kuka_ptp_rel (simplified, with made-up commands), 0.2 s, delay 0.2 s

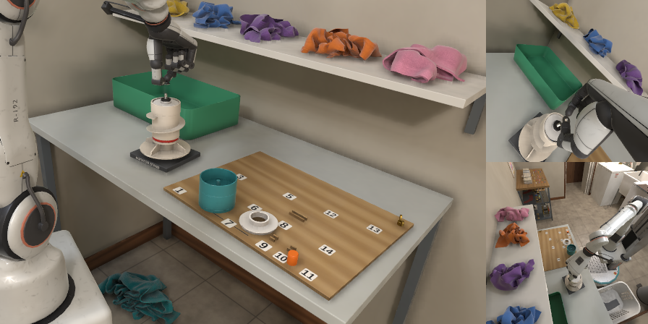R joints -37 1 99 -13 48 -11, 522 378 230, 2 2 -100, 81 59 3, 6, tips 24 46 155, 26 83 157, 9 64 92, -14 60 81, -31 59 74. Torso joints 373. Base. Camera 19 -666 572, 54 71 -44, 82 -57 8

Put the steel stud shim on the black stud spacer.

PTP_REL {A1 -0.13, A2 0.19, A3 1.50, A4 0.07, A5 -2.18, A6 1.04}
GRIP(0.1)
